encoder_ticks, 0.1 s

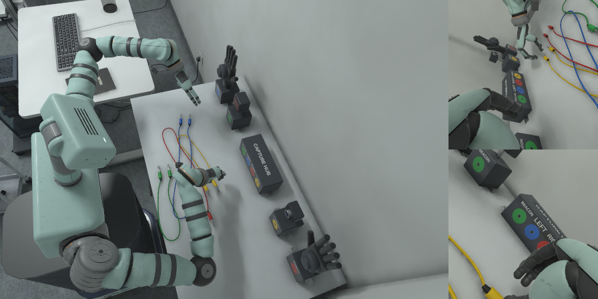R joints 72 35 -54 118 66 -117 109, 518 -13 853, 13 3 -99, 97 18 13, 22, tips 13 22 105, 18 57 105, 4 57 105. L joints 50 95 -24 106 140 -69 -37, 519 321 969, 29 0 -96, -27 96 -8, 81, tips 13 10 103, 18 -89 104, 3 -90 105. Torso joints 150. Base. Camera 330 -427 1872, 23 45 -86, 94 -32 8
2867,2443,1431,3395,2801,722,3289,22,13,22,105,18,57,105,4,57,105,2616,3131,1778,3253,3642,1268,1624,81,13,10,103,18,-89,104,3,-90,105,150,0,0,2048

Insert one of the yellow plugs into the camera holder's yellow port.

2866,2440,1432,3377,2813,732,3278,23,13,22,105,18,57,106,4,58,105,2616,3131,1778,3253,3642,1268,1624,81,13,10,103,18,-89,104,3,-89,105,150,0,0,2048
